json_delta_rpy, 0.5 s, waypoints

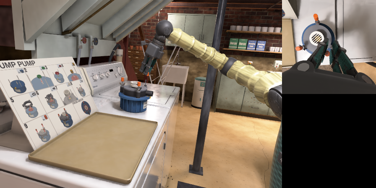R 612 -583 215, 34 -17 -92, -45 -89 -1, 15. Camera 539 472 342, 8 -97 -24, -99 -10 7

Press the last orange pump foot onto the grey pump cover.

{"arm": {"position": {"x": 5.8, "y": -30.2, "z": -19.8}, "rotation": {"roll": -0.6, "pitch": -0.3, "yaw": -2.2}, "grip": 0.06}}
